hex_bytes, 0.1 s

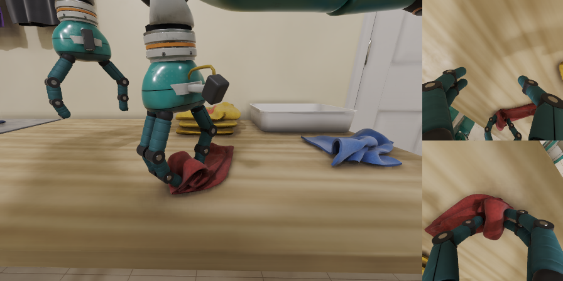R -38 119 252, 6 99 9, -68 10 -72, 37, tips 0 -26 144, 12 28 146, -12 28 146. L -236 43 376, 1 100 0, 69 -1 72, 91, tips 0 54 146, 12 -54 147, -12 -54 147. Base. Head 0 17. Camera 926, 0 30 96, 100 0 0

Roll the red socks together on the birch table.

7FE8058017E680E808C9C80081E7F78007E17F18007E07F1800800800800800800464800800800800800800800800800800800800800800
